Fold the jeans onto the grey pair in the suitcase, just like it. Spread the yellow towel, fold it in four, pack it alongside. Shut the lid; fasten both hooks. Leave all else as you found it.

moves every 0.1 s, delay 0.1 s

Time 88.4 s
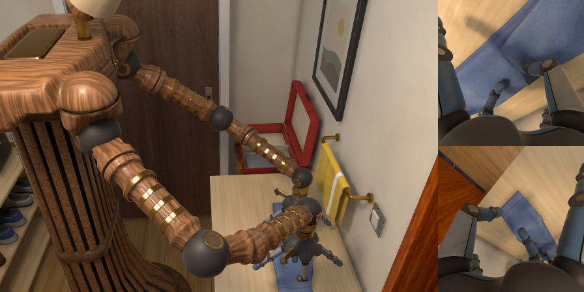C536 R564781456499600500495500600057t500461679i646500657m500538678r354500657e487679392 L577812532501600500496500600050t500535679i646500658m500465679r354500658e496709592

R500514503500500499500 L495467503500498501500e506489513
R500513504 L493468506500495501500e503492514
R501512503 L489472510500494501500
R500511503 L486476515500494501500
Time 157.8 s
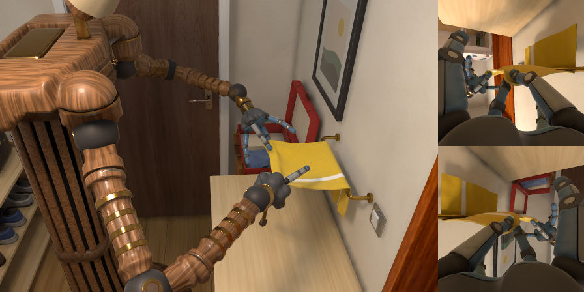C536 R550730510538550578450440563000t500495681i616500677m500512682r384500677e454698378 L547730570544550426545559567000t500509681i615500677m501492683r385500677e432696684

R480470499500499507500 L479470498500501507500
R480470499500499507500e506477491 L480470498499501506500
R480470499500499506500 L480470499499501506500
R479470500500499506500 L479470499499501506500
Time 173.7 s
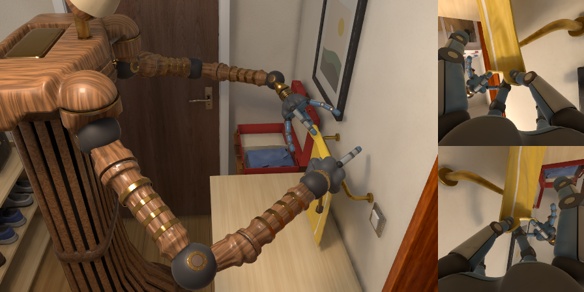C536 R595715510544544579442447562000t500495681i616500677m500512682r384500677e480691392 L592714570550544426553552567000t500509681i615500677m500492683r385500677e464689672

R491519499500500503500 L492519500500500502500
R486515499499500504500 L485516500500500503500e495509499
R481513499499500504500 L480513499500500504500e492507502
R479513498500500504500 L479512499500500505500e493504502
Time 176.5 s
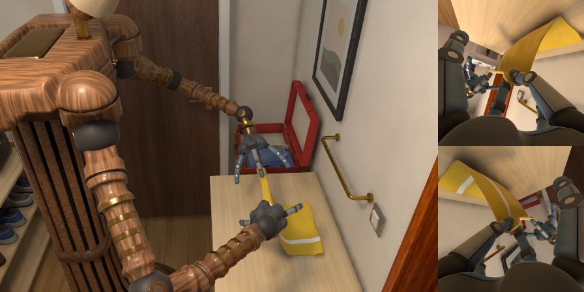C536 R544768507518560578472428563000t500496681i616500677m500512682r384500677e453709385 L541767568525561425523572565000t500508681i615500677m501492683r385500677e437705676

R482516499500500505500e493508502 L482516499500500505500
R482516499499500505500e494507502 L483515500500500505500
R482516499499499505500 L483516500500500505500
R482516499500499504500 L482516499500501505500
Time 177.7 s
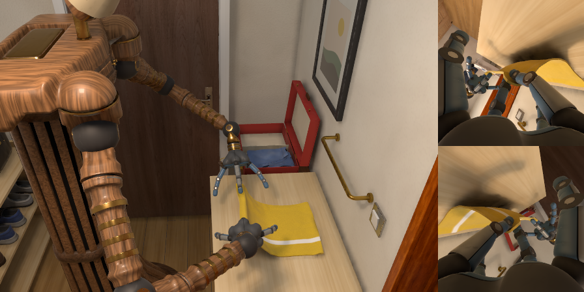C536 R521790506506563577487424563000t500495681i616500677m500512682r384500677e442715385 L518789567513564424509575565000t500508681i615500677m501492683r385500677e426712675

R483516499500500504500e492506503 L482516500500501505500
R482516499500500504500e491507504 L482515500500501505500
R482515498499500504500 L482516500500500504500
R481515498499500504500 L482516500500500504500
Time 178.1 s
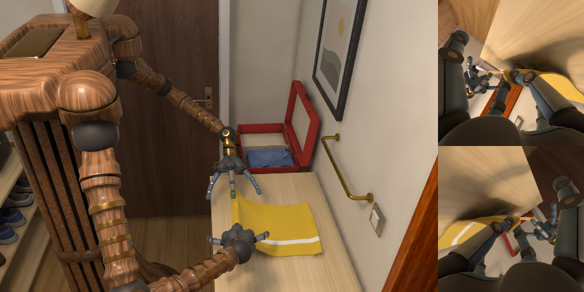C536 R513798506502564577491423564000t500495681i616500677m500512682r384500677e439718386 L511797567508564424504576565000t500508681i615500677m501492683r385500677e424713674

R482515499500500504500 L481515499500500504500
R482515499500500503500 L482515499500500503500
R482515498500500503500 L482515500500500503500e492507497
R482514498 L482513500e492506497
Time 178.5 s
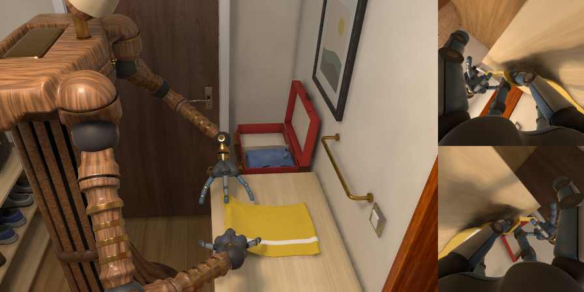C536 R505805506499564577495423564000t500495681i616500677m500512682r384500677e435719387 L503804566505564424500577564000t500508681i615500677m501492683r385500677e421715673

R484512499499499502500 L484511500500500502500e494504498
R488508499 L488508500e497502498
R492506499500500501500 L492506500e499502498
R496503499500500501500 L496503500e501501499
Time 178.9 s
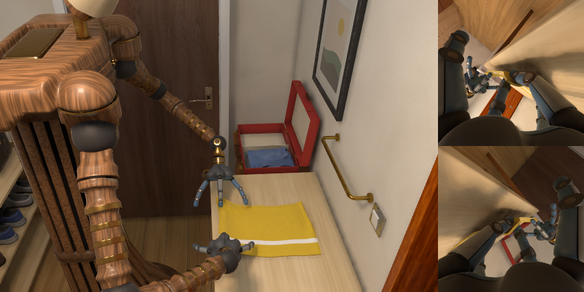C536 R500810505497564577497423564000t500495681i616500677m500512682r384500677e433721387 L497809566504564423498577564000t500508681i615500677m501492683r385500677e417717672

Le502501500
R499499499
hold
hold
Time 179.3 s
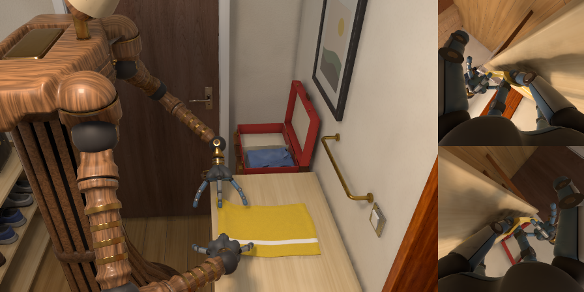C536 R499810505497564577498423564000t500495681i616500677m500512682r384500677e432721387 L496810566504564424498577564000t500508681i615500677m501492683r385500677e416718673

hold
R499498499m500461472 L499499501m499541472
Rt500514490i508500496m500473480r492500496 L499498502t500484488i508500496m499528482r492500496
R499498498t500495497i520500489m500500495r483500491 Lt500504495i517500491m499503493r480500489
R499498498t500480499i522500487m500514498r478500487 L499498501t500517498i523500487m499483497r480500488
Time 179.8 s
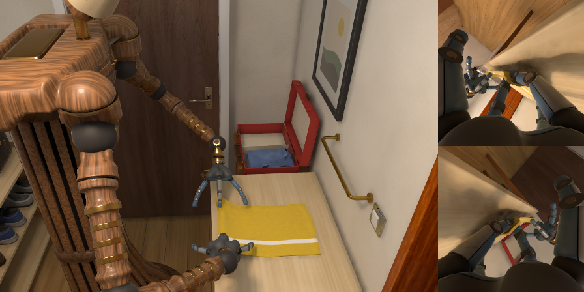C536 R499810505497564577498423564000t500495681i620500675m500513682r380500675e432721387 L496809566504564424498577564000t500509680i620500675m501492683r380500675e416717673

Rt500479500i520500487m500517499r478500485 L499498502t500519500i520500487m499479496r484500489
R499498498t500481501i513500489m500515499r485500489 L500498502t500517501i514500489m499477498r486500489
R499498499t500492499i508500493m500507499 L499498501t500506501i508500493m500489500r490500493
R499498499t500498499m500501500 L499498501m500497501r494500495
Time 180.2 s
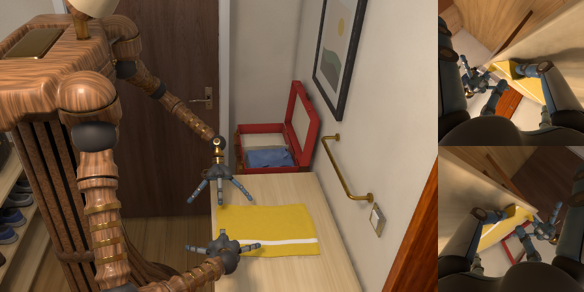C536 R499809505497564577498423564036t500472680i643500660m500528679r355500659e432720386 L496809567504564424498576564037t500529679i643500661m500472678r358500661e416717673

R499498499 Lt500498500i505500496m500501501r498500498
R499498499t500501500r498500498 L499498500
Li503500497m500501500
Lm500501500
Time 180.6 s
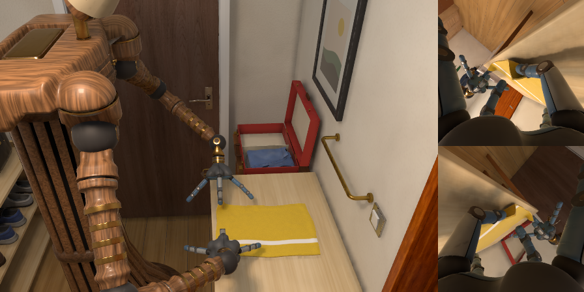C536 R499809504497564577498423564037t500472679i646500657m500528679r356500659e432720386 L496808567504564424498576564037t500528679i646500658m500471679r355500658e416716673

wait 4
R500500500 L500500500
hold
hold
L499500500
hold
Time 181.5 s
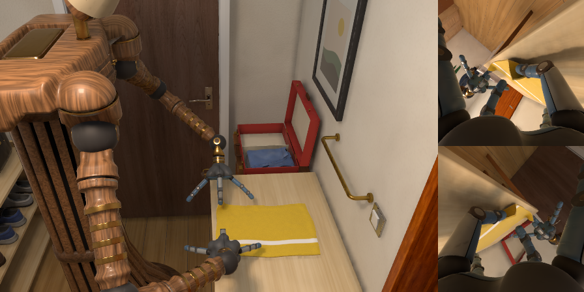C536 R499809504497564577498423564036t500472679i646500657m500528679r356500659e432720386 L497808567504564424498577564036t500528679i646500657m500472679r354500657e416716673

R499499499 L499499501
R499499494 L498499506
R499499488e494499498 L498499512
R500498481e491497496 L498498519e493497503
R500496476e491494493 L498496524e492495504
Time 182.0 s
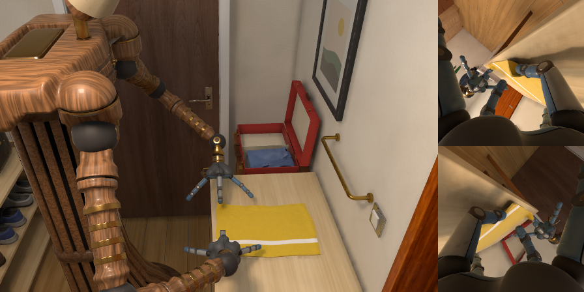C536 R499809501497564577498423564036t500472679i646500657m500528679r356500659e430719385 L496808570504564424498577564036t500528679i646500657m500472679r354500657e415716674

R500494474e492491491 L498493525e492493506
R501490476e493490490 L498491524e493492507
R502485479e494489490 L499486520e495490508
R502481482e496488490 L500481517e497488509
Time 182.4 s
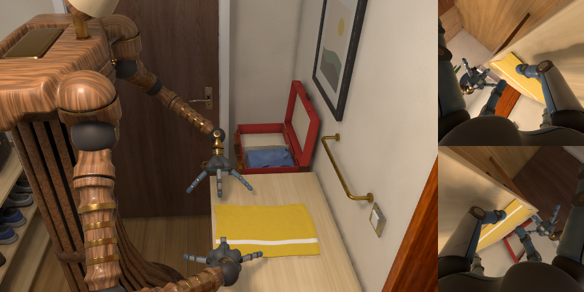C536 R500806491497564577498423564036t500472679i646500657m500528679r356500659e426715381 L496806581504564424498576564036t500528679i646500657m500472679r354500657e410712677

R503478486e498487490 L502477514e499487509
R503475490e500487490 L502476511e500488508
R503474491e501487490 L502475508e500488508
R503474493e501488491 L502475506e501488507
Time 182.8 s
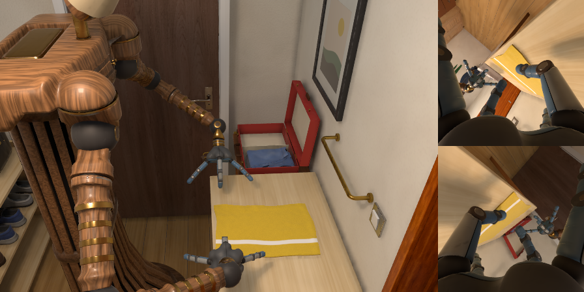C536 R501797484497564577498423564036t500472679i646500657m500528679r356500659e424709376 L497796587504565424498576565036t500528679i646500657m500472679r354500657e409706681

R503476496e502489493 L503476504e502489506
R502478498e502491495 L502478502e503491505
R501483499 L501484501e503493504
R501489500 L501489500e502497502
